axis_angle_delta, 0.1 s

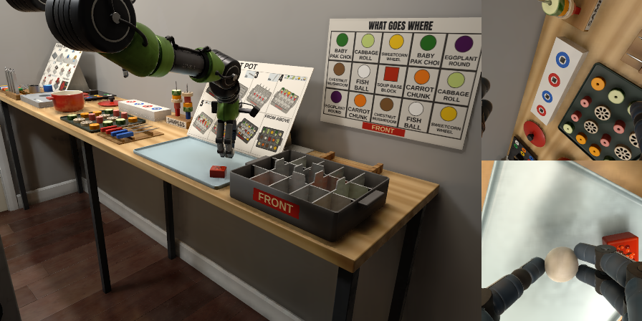R 487 -235 55, 0 0 -100, -97 -25 0, 26, tips 0 -23 145, 12 20 147, -12 20 146. L 706 293 252, 53 10 -84, -84 -5 -54, 126, tips 0 75 145, 12 -74 147, -12 -74 147. Base. Camera -323 -709 369, 83 44 -35, 48 -88 1

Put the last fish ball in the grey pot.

right position: -1.2 -3.6 4.9; rotation: -0.01 0.01 -1.00 4.2; gripper: 1.2; thumb: 0.0 0.4 -0.1; index: 0.0 -0.3 -0.1; middle: 0.0 -0.2 0.0
left position: -0.1 0.0 0.0; rotation: 0.80 -0.60 -0.01 0.1
base: 0.0 0.0 0.0
